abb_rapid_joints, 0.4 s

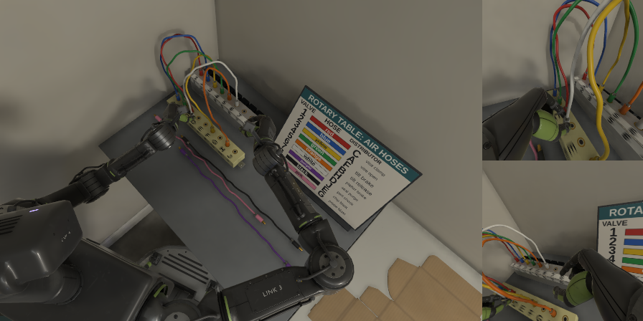R joints 91 50 -99 101 51 -31 109, 604 -112 199, 21 73 -65, 96 -28 -1, 13, tips 15 27 124, 15 66 125, 6 44 74, -10 40 66, -21 39 60. L joints 35 11 -36 97 -14 -85 106, 615 114 93, 58 -33 -74, -51 -86 -1, 2, tips 15 -34 125, 16 -58 126, 7 -45 62, -10 -44 55, -22 -42 51. Torso joints 457. Base. Camera 130 -299 1034, 38 16 -91, 42 -91 1
T_ROB_R: MoveAbsJ [91.0,49.5,-98.5,100.8,51.1,-31.5,109.2], vmax, fine, tool0;
T_ROB_R: g_MoveTo 13.0;
T_ROB_R: Set_thumb [15.2,26.9,124.1];
T_ROB_R: Set_index [15.2,65.9,124.9];
T_ROB_R: Set_middle [6.5,44.0,74.4];
T_ROB_R: Set_ring [-9.6,40.2,66.0];
T_ROB_R: Set_little [-21.0,39.4,59.7];
T_ROB_L: MoveAbsJ [34.8,11.1,-36.0,96.8,-13.5,-85.0,106.4], vmax, fine, tool0;
T_ROB_L: g_MoveTo 1.7;
T_ROB_L: Set_thumb [14.9,-34.5,124.7];
T_ROB_L: Set_index [16.0,-57.6,125.7];
T_ROB_L: Set_middle [6.7,-44.8,62.5];
T_ROB_L: Set_ring [-10.2,-43.7,55.4];
T_ROB_L: Set_little [-21.9,-42.3,50.7];
Set_torso [456.7];
Set_base [0.0,0.0,0.0];

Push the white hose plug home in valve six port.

T_ROB_R: MoveAbsJ [94.8,41.8,-103.7,84.5,81.4,-26.4,85.1], vmax, fine, tool0;
T_ROB_R: g_MoveTo 13.1;
T_ROB_R: Set_thumb [15.4,26.9,124.1];
T_ROB_R: Set_index [15.1,66.2,124.9];
T_ROB_R: Set_middle [6.4,44.0,74.5];
T_ROB_R: Set_ring [-9.7,40.1,65.9];
T_ROB_R: Set_little [-21.7,39.5,59.2];
T_ROB_L: MoveAbsJ [39.4,11.6,-41.3,90.6,-10.9,-83.3,111.2], vmax, fine, tool0;
T_ROB_L: g_MoveTo 0.0;
T_ROB_L: Set_thumb [17.5,-53.4,118.4];
T_ROB_L: Set_index [18.8,-37.7,117.7];
T_ROB_L: Set_middle [6.7,-44.8,62.6];
T_ROB_L: Set_ring [-10.3,-43.8,55.0];
T_ROB_L: Set_little [-21.4,-42.2,51.0];
Set_torso [457.8];
Set_base [-0.1,-0.1,0.0];
